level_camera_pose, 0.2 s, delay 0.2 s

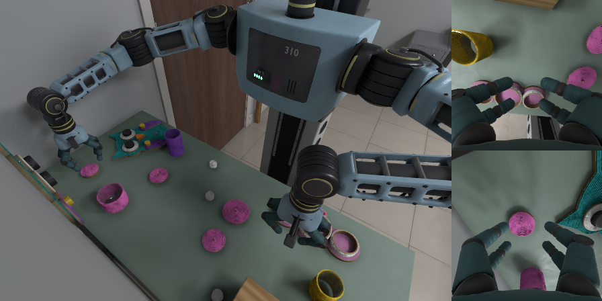R -460 559 507, 1 100 0, 78 -1 62, 55, tips 18 -35 131, 19 35 131, -19 35 131, -19 -35 131. L 149 516 239, 0 100 0, -88 0 48, 35, tips 18 26 110, 19 -26 110, -19 -25 110, -19 26 110. Base. Camera 618, 0 72 70, 100 1 0
R385640377501600500578499562055t500500500i500500500m500500500r500500500 L537629310500600500412500548035t500500500i500500500m500500500r500500500 B500500500

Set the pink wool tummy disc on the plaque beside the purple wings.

R383643375500600500582500557055 L537629310500600500412500548034i500499500
